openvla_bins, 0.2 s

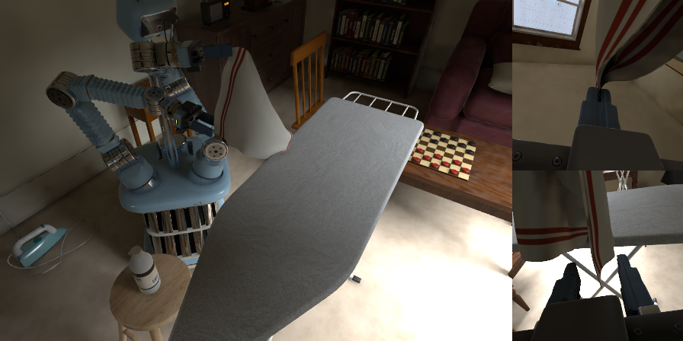R -136 -138 1027, 89 42 -16, -40 58 -70, 45. L -74 -315 833, 100 -6 -8, 3 -54 84, 2. Camera 1521, 0 -76 -65

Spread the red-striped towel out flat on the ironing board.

135 132 127 128 128 128 122 128 128 128 128 128 128 0
